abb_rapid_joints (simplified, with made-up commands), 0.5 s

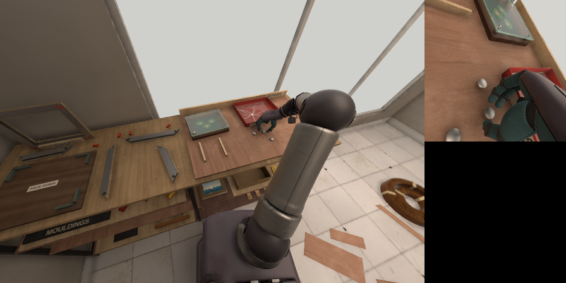R joints 31 42 0 75 40 71 -110, 566 -171 37, -1 0 -100, 45 89 0, 27, tips 15 26 123, 24 68 125, 6 68 125, -10 40 66, -21 39 59. Torso joints 589. Base. Camera 19 149 610, 64 -3 -77, -5 -100 0
MoveAbsJ [30.6,41.9,-0.4,75.2,39.6,71.2,-110.0], v10, fine, tool0;
g_MoveTo 27.2;
Set_thumb [15.1,25.8,123.4];
Set_index [23.6,68.2,124.8];
Set_middle [6.4,67.9,124.7];
Set_ring [-10.0,40.2,65.6];
Set_little [-21.0,38.7,59.1];
Set_torso [588.8];
Set_base [0.0,0.0,0.0];

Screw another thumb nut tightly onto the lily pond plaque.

MoveAbsJ [30.9,42.5,0.0,76.1,40.0,69.8,-111.3], v20, fine, tool0;
g_MoveTo 17.9;
Set_thumb [15.2,29.4,124.4];
Set_index [23.8,62.6,125.0];
Set_middle [6.4,61.3,125.3];
Set_ring [-10.1,39.7,65.9];
Set_little [-21.0,38.6,60.1];
Set_base [0.0,0.1,0.0];
